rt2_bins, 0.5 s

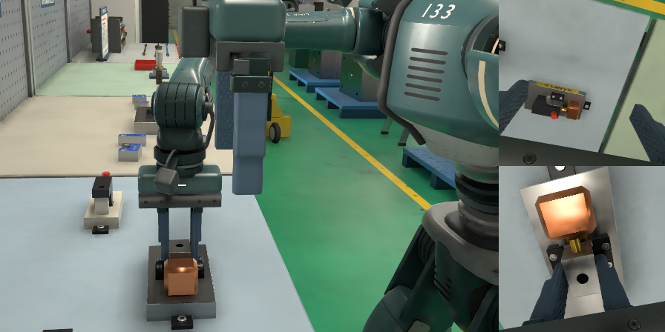R 452 27 59, 0 -1 -100, 100 -1 0, 30. L 421 351 293, 0 0 -100, 0 100 0, 110. Base. Camera 486 802 423, -16 -94 -29, -99 16 3

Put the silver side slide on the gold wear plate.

0 129 130 129 128 128 128 254 128 128 128 128 128 128 0 128 128 128
